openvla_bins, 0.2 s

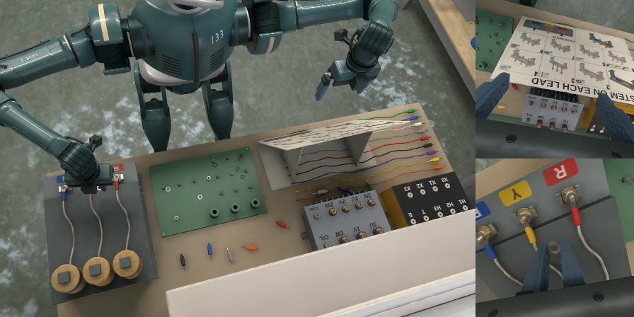R -392 80 1044, -10 38 92, 99 -4 13, 15. L 271 -177 986, -12 38 92, 96 -19 20, 110. Base. Camera 1987, 11 -38 -92

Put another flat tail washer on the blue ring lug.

91 122 123 128 128 128 26 128 128 128 128 128 128 255 128 128 128
